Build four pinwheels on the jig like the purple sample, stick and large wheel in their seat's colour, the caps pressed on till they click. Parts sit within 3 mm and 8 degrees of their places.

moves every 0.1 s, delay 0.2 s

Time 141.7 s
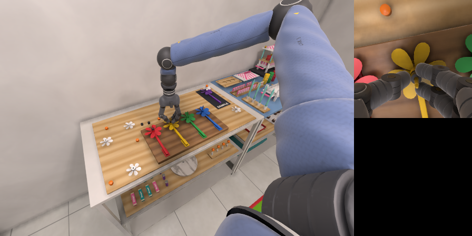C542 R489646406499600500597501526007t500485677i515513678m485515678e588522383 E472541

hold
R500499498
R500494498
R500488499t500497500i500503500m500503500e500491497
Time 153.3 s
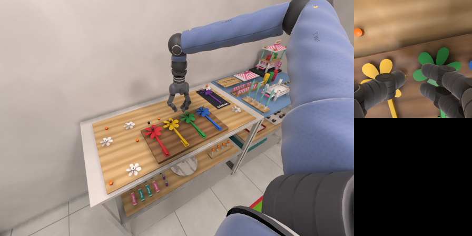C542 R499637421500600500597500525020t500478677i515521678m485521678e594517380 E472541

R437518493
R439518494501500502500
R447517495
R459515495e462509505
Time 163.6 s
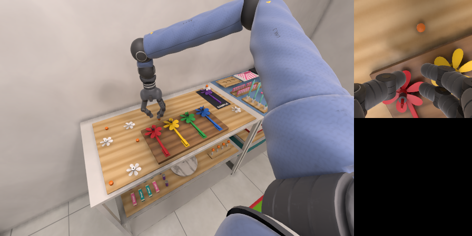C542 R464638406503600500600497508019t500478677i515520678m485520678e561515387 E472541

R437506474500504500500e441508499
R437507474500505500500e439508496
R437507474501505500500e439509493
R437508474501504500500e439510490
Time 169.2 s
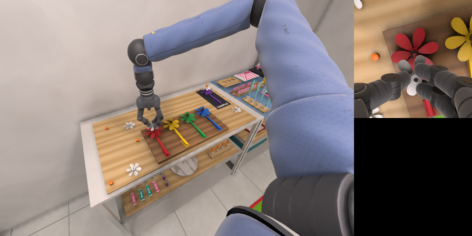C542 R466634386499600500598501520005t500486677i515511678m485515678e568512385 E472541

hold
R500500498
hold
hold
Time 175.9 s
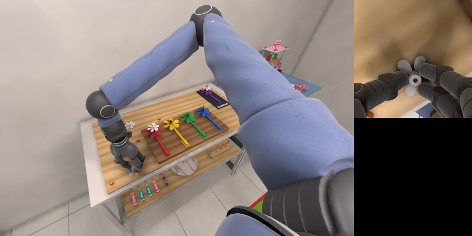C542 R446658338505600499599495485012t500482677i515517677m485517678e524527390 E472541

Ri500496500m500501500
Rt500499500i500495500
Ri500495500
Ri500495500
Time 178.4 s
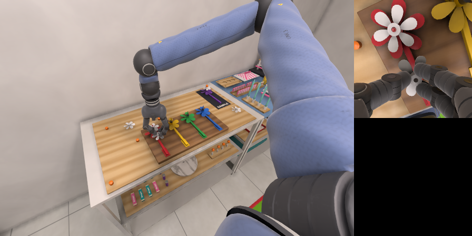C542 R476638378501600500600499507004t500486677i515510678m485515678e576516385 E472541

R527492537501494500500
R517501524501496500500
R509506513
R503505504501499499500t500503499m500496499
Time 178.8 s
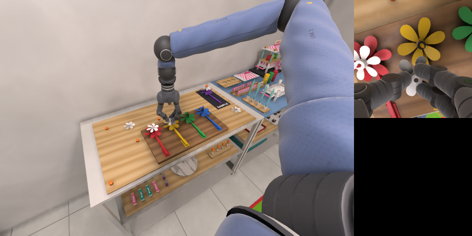C542 R490633397499600499598501518004t500487676i515510677m485515678e592516380 E472541

Ri500499500m500497499
hold
hold
R495501505500498500500
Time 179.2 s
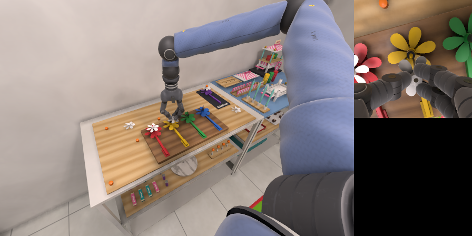C542 R492635401500600500598500520004t500486676i515510677m485515678e593517380 E472541

R491501512500496500500
R490501514500496500500
R492501510500497500500
R495503505501498500500
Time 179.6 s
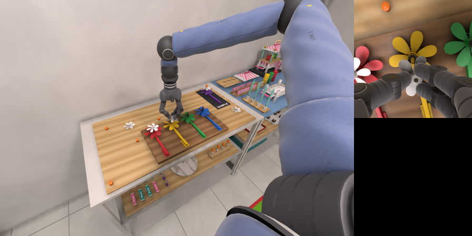C542 R491635404500600500597500523004t500486676i515510678m485515678e591517381 E472541

R498505501
R500509499e500503501
R500512498e500504501
hold
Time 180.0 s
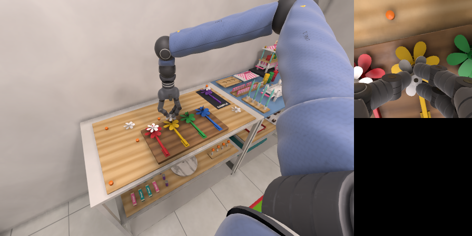C542 R489636407500600500597500526004t500486676i515510678m485515678e589517382 E472541

R500503499
hold
hold
R500506498
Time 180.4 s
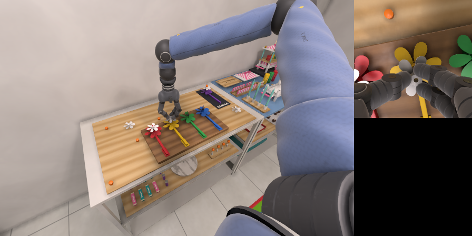C542 R489639407500600500597500526004t500486676i515510678m485515678e588518382 E472541

R499510498t500502499
R499508499t500501500i500499500m500499500
R499503499t500499500i500501500m500501500
Rt500498500i500503500m500502500
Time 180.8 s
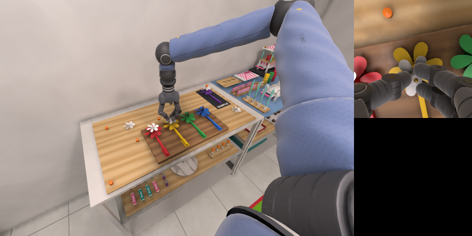C542 R489642407500600500597500526004t500486676i515510678m485515678e588519383 E472541

Rt500496500i500504500m500504500
Rt500496500i500504500m500504500
Ri500504500
Rm500502500
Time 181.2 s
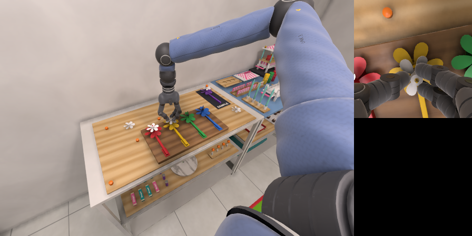C542 R489642407500600500597500526009t500483677i515512678m485518678e588520383 E472541

R500498499i500504500m500500499
R500492499t500499500m500498500
R500485498t500496500i500505500m500501500
R501483498
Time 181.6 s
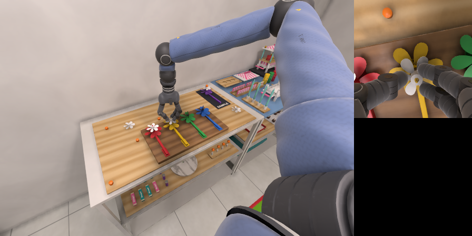C542 R489641407500600500597500526014t500481677i515516678m485520678e588519383 E472541

R501485498
R500491499
hold
hold
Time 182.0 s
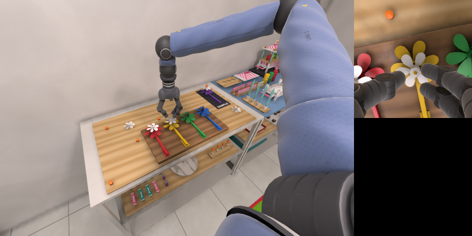C542 R489635407500600501597500526021t500478677i515520678m485521678e589517382 E472541

R496498499
R490497499
R474500501500502500500e474495506
R457507502500503499500t500501500
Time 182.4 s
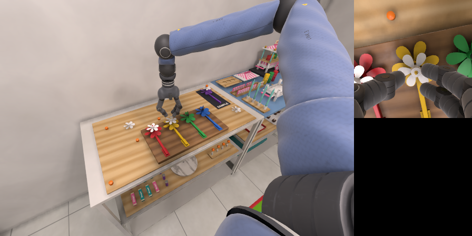C542 R488634407500600500597500526021t500477677i515521678m485521678e589516381 E472541

R442512503500504498500t500504499i500498500m500498500
R435515504501505498500t500501500i500501500m500501500
R433515504501505499500i500499500m500499500
R433515504501505500500e431510506
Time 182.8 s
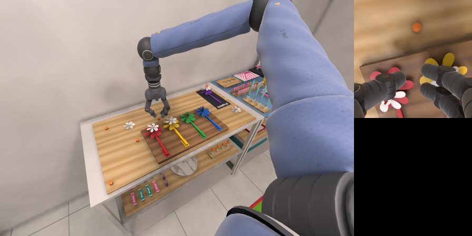C542 R469638408502600500598498521019t500479676i515520678m485521678e571516386 E472541

R433515504501505500500
R434515504502504499500
R441517503501504499500
R452519503501504500500
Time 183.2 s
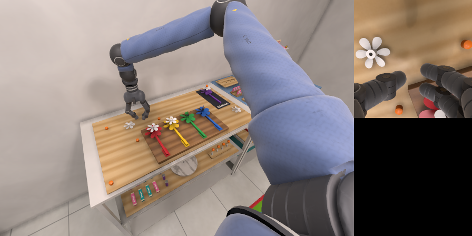C542 R441644411504600500599496514019t500479677i515520678m485520678e541520389 E472541

R471518502i500501500
R487515500
R497508500
R499503499501500500500
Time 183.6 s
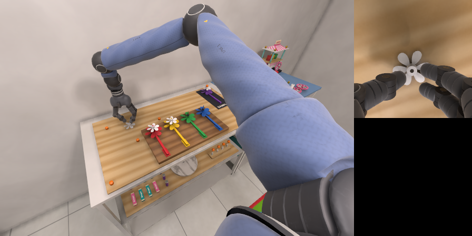C542 R424651412505600500599495510019t500479677i515520678m485520678e520527388 E472541

hold
hold
hold
hold
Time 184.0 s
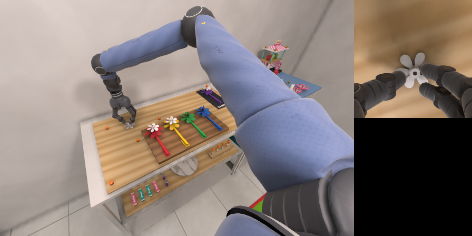C542 R423653413505600500599495510019t500479677i515520678m485520678e518528388 E472541

R501500499
R501500500
hold
R500500499
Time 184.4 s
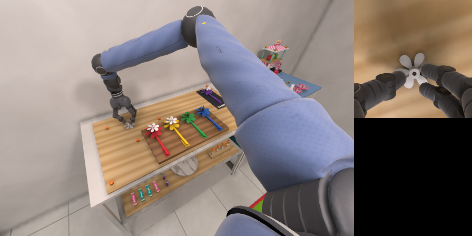C542 R424653413505600501599495510019t500479677i515520678m485520678e518528388 E472541

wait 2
R499506498500504500500
R499512498500506500500
R499514498500505500500
R499511499
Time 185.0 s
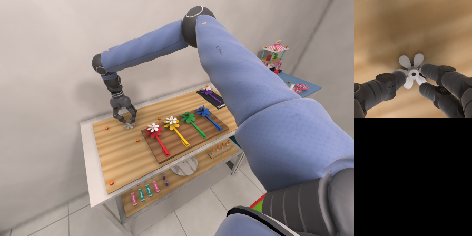C542 R424653413505600500600495508019t500479677i515520678m485520678e518529389 E472541

R500506499
hold
Rt500504500i500497501m500496500
Rt500505500
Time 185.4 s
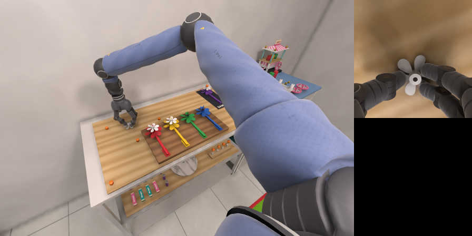C542 R423658413505600500600495503019t500479677i515520677m485520678e518532389 E472541

Rt500505500i500496500m500496500
Rt500505500i500495500m500495500
Rt500505500i500495500
Rt500499500i500496500m500495500
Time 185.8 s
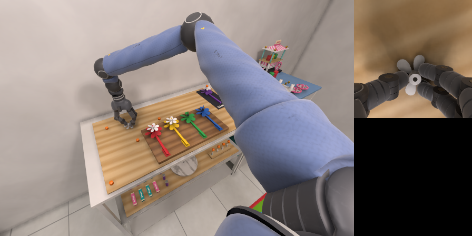C542 R423658413505600500600495503011t500483676i515517678m485517678e518532389 E472541

Rt500499500i500495500m500501500
Ri500495500m500501500
Ri500495500
Rt500503499i500499499m500497499
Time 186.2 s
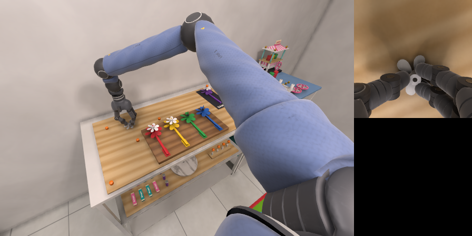C542 R424658413505600500600495503007t500484677i515512678m485514678e518532389 E472541

Rt500505498i500498498m500495499
hold
hold
R502494499m500497499
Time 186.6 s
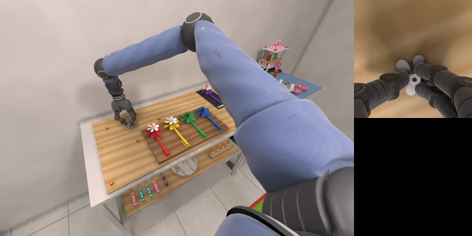C542 R423658413505600500600495503006t500484677i515511678m485513678e518532389 E472541

R507485499500499500500
R523477500t500503499e523482501
R540475501500498500500
R554476501500497501500
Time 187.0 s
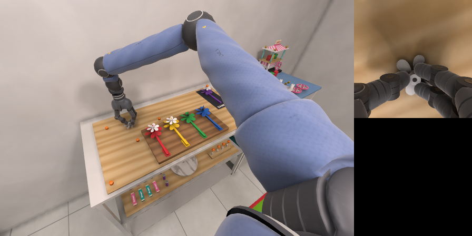C542 R424656413505600500600495503005t500484676i515511678m485513678e520530389 E472541

R559479501500497501500t500504499
R561482502499497501500
R561483502499497500500e560487496
R561482502499497500500e559487493
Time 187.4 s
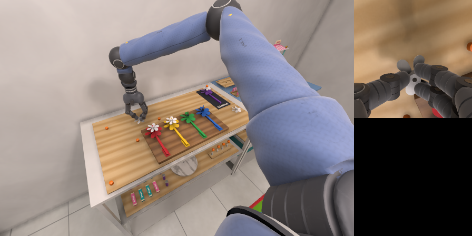C542 R445645413503600501600497507005t500484676i515511678m485513678e542522390 E472541

R561481501499497500500e559490491
R561482501499497500500e560494489
R561482501500497500500e559495486
R561482501500497500500e559495483
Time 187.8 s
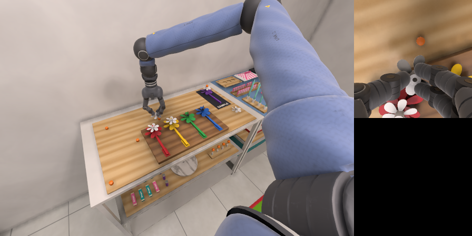C542 R471638414501600500599499512005t500485677i515511678m485513678e569517387 E472541

R561482502499498500500e558498481
R560485502499498500500e556500479
R557490501499497500500
R546502500
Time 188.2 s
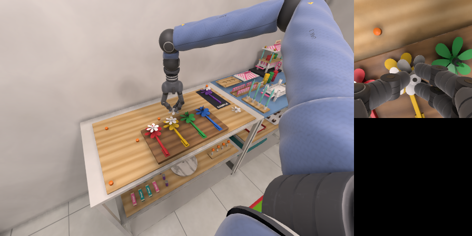C542 R497630415500600501599500516005t500485677i515511678m485513678e595515379 E472541

R533515500500498499500
R517519500500499499500
R506515499t500503499i500499500
R501508499
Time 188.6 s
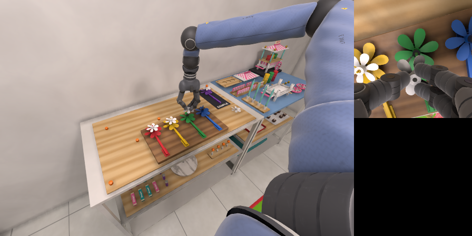C542 R516631416499600500598501519005t500485677i515511678m485513678e612519372 E472541

hold
hold
hold
hold
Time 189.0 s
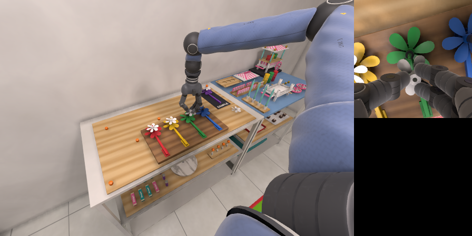C542 R518635416500600500598500520005t500485677i515511678m485513678e613521372 E472541

hold
R498500498
R498500498
hold
R499500499
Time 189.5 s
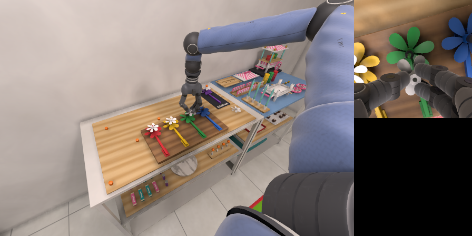C542 R518635416500600500598500520005t500485677i515511678m485513678e613521372 E472541

hold
hold
R495500505500498500500
R491500512500497500500e488496505
R490500513500497500500
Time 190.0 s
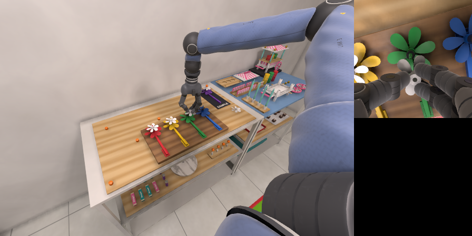C542 R518635416500600500598500520005t500485677i515511678m485513678e613521372 E472541

R492501510500498500500
R496503505
R499506501
R500509498
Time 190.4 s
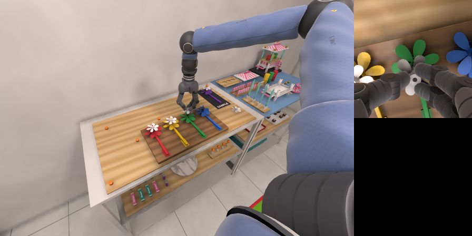C542 R514635421500600499597501524005t500485677i515511678m485513678e608519374 E472541

R500512498
R499508498
R499503499
hold
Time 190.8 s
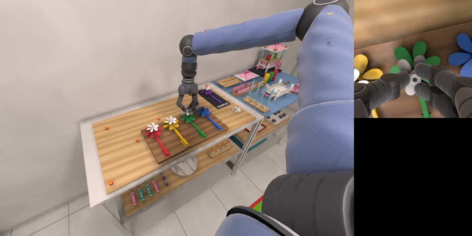C542 R514639421500600499597501524005t500485677i515511678m485513678e607521375 E472541

hold
hold
hold
R500505499
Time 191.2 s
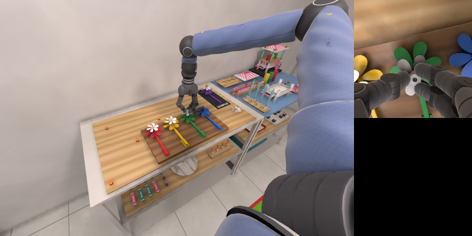C542 R514639421499600499597501524005t500485677i515511678m485513678e607522376 E472541

R500510498t500502499
R500508498t500501500i500499500m500499500
Rt500499500i500501500m500501500
R499500499t500498500i500503500m500502500
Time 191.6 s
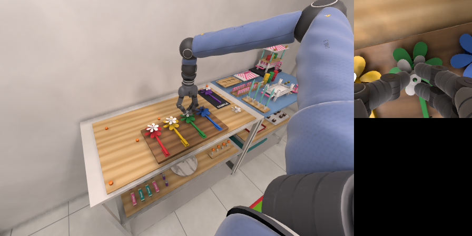C542 R514642421500600499597501524005t500484677i515511678m485513678e607523376 E472541

Rt500496500i500504500m500504500
Rt500496500i500504500m500504500
Rt500498500
Ri500503500
